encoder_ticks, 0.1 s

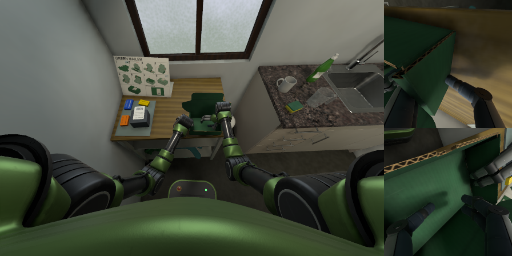R joints -8 15 80 -3 -96 -67, 576 -79 39, 16 58 -80, 21 77 61, 50, tips 0 -34 146, 12 33 146, -12 33 147. L joints -23 5 88 -27 -82 -51, 568 49 23, 46 -34 -82, 0 92 -39, 3, tips 0 3 140, 12 -16 144, -12 -18 146. Torso joints 677. Base. Camera 95 3 864, 47 2 -88, 4 -100 0
1958,2219,2959,2018,957,1287,50,0,-34,146,12,33,146,-12,33,147,1790,2109,3052,1746,1117,1464,3,0,3,140,12,-16,144,-12,-18,146,677,0,0,2048

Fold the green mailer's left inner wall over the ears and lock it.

1960,2217,2944,2030,976,1287,64,0,-48,147,12,33,147,-12,33,147,1799,2104,3065,1767,1125,1464,0,0,-14,131,12,-7,140,-12,8,133,677,0,0,2048
